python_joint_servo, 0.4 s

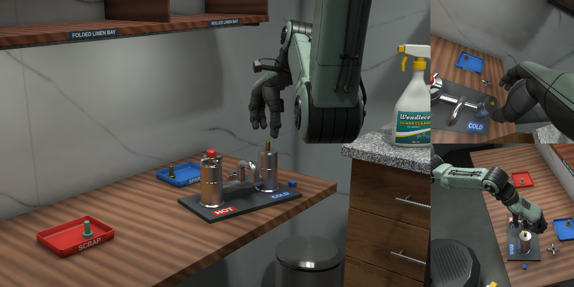R joints 61 10 102 12 -76 -19, 398 -448 179, 0 -1 -100, 75 -66 1, 66, tips 20 13 149, 31 98 150, 8 99 150, -13 48 79. Torso joints 797. Camera -122 720 517, 48 -83 -29, -87 -49 -1
arm.servo_j([1.062, 0.167, 1.780, 0.211, -1.329, -0.330])
arm.gripper.move(0.066)
arm.move_thumb(0.020, 0.013, 0.149)
arm.move_index(0.031, 0.098, 0.150)
arm.move_middle(0.008, 0.099, 0.150)
arm.move_ring(-0.013, 0.048, 0.079)
torso.move(0.797)

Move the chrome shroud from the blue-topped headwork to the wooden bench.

arm.servo_j([1.064, 0.158, 1.790, 0.201, -1.334, -0.320])
arm.gripper.move(0.064)
arm.move_thumb(0.020, 0.014, 0.149)
arm.move_index(0.031, 0.097, 0.150)
arm.move_middle(0.008, 0.098, 0.150)
arm.move_ring(-0.013, 0.048, 0.080)
